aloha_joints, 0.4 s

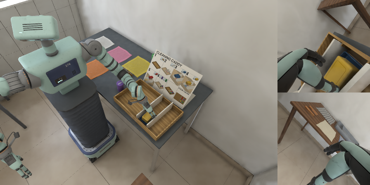R joints -41 94 33 126 81 -53 53, 366 -426 1002, 0 0 -100, 100 0 0, 81, tips 13 -10 103, 18 89 104, 3 90 105. L joints 25 27 -9 101 41 -99 45, 532 295 887, 1 20 -98, -100 0 -1, 62, tips 13 0 105, 18 -76 105, 3 -75 106. Torso joints 289. Base. Camera 908 -164 1858, -45 43 -78, 69 72 0
[0.440, 0.477, -0.160, 1.770, 0.713, -1.726, 0.789, 0.77, 0.013, 0.000, 0.105, 0.018, -0.076, 0.105, 0.003, -0.075, 0.106, -0.712, 1.636, 0.569, 2.202, 1.414, -0.923, 0.918, 1.00, 0.013, -0.010, 0.103, 0.018, 0.089, 0.104, 0.003, 0.090, 0.105, 0.289, 0.000, 0.000, 0.000]

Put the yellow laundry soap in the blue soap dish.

[0.445, 0.486, -0.087, 1.879, 0.825, -1.897, 0.822, 0.77, 0.013, 0.001, 0.105, 0.018, -0.076, 0.105, 0.003, -0.072, 0.106, -0.712, 1.635, 0.569, 2.202, 1.414, -0.923, 0.918, 1.00, 0.013, -0.010, 0.103, 0.018, 0.089, 0.104, 0.003, 0.090, 0.105, 0.289, 0.000, 0.000, 0.001]
